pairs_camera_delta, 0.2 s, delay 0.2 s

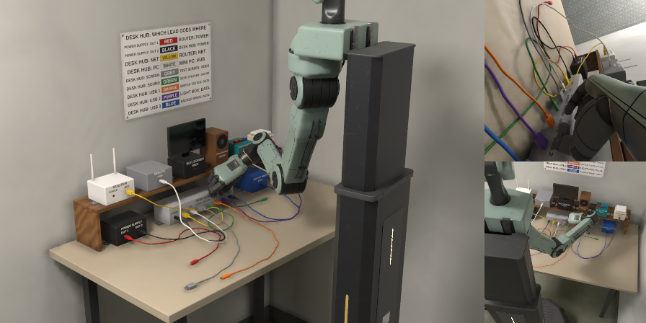R -97 124 2530, -46 68 57, -67 16 -73, 9, tips 22 37 129, 24 76 131, 8 53 87, -14 48 78. Base. Camera 1760, 0 -95 -32

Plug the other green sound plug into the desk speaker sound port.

position x=+26 y=-13 z=-14 rotation rx=+0.2 ry=+3.7 rz=+1.8 grip=-3 thumb thumb_x=+0 thumb_y=+2 thumb_z=-1 index index_x=+0 index_y=-3 index_z=+0 middle middle_x=-1 middle_y=+0 middle_z=+3 ring ring_x=+0 ring_y=+0 ring_z=+1 | base forward=+0 left=+0 turn_left=+0.0
